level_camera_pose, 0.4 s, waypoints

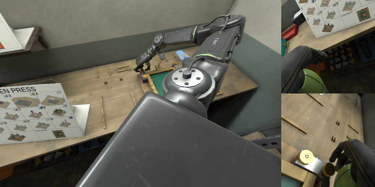R 11 522 514, 0 100 0, -98 0 -22, 21, tips 17 22 106, 17 72 108, 6 44 74, -10 40 66, -21 39 59. L -455 412 -202, 1 100 0, 54 0 -84, 96, tips 15 12 123, 21 -106 124, 4 -106 125, -13 -107 122, -28 -104 102. Base. Head -57 57. Camera 1381, 0 84 54, 100 0 0
R503630379500600500402500478021t500500500i500500500m500500500r500500500l500500500 L386603199501600500554500416096t500500500i500500500m500500500r500500500l500500500 B500500500 E500500

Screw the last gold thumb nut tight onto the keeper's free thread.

R503631379500600499414500449021t499500500m500500499 E500499
